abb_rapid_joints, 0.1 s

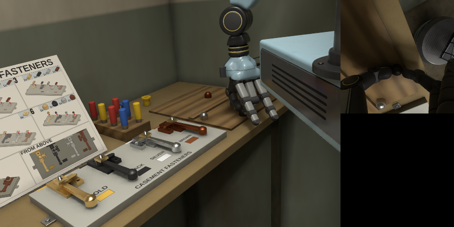R joints 6 50 28 118 -50 28 -134, 572 163 21, -6 -2 -100, -96 -27 6, 22, tips 0 -24 158, 30 120 161, 0 21 161, -30 121 160. Torso joints 621. Base. Camera -372 403 401, 94 -1 -35, -6 -99 -11
MoveAbsJ [5.8,50.1,28.0,118.4,-50.3,28.3,-134.4], vmax, fine, tool0;
g_MoveTo 21.7;
Set_thumb [0.0,-24.2,158.0];
Set_index [30.3,119.9,161.2];
Set_middle [0.0,20.8,160.6];
Set_ring [-30.3,121.4,160.0];
Set_torso [621.2];
Set_base [0.0,0.0,0.0];

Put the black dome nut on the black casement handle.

g_MoveTo 15.9;
Set_thumb [0.0,-23.0,158.0];
Set_index [30.3,124.7,156.6];
Set_middle [0.0,16.8,160.6];
Set_ring [-30.3,124.9,156.7];
Set_base [-0.1,0.0,0.0];
